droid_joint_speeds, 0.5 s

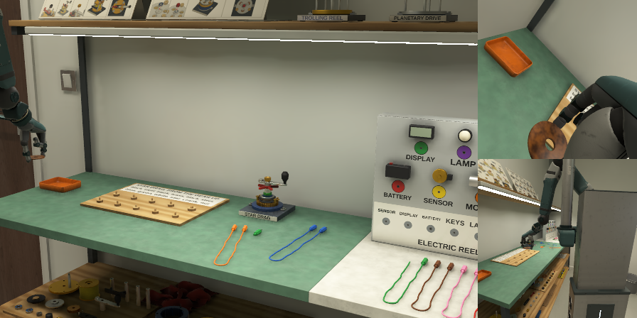R joints -74 30 138 -27 0, 162 419 1022, 1 2 -100, 27 96 2, 31, tips 15 15 124, 15 78 125, 7 44 65. Torso joints 810. Base. Camera 1107 -1340 1462, -16 96 -23, 99 16 0

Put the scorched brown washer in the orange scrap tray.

[0.01, 0.00, 0.00, 0.00, 0.00, 0.83, 0.000, 0.000, 0.000, 0.000, 0.000, 0.000, 0.000, 0.000, 0.000, 0.000, -0.005, 0.000, 0.295]
